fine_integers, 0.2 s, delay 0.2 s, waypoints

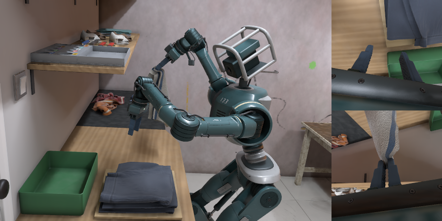R 411 -75 1257, 65 -27 -71, 23 96 -15, 7. L 513 114 1009, 17 0 -98, 34 94 6, 55. Base. Camera 471 1379 1516, -7 -95 -31, -100 5 6
41122,-7477,125657,2082,23689,-2911,741,51283,11429,100933,5255,29225,478,5545,0,0,0

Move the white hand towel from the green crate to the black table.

41170,-7555,125673,2105,23685,-2917,629,51297,11379,100940,5256,29225,485,5545,-72,-5442,17
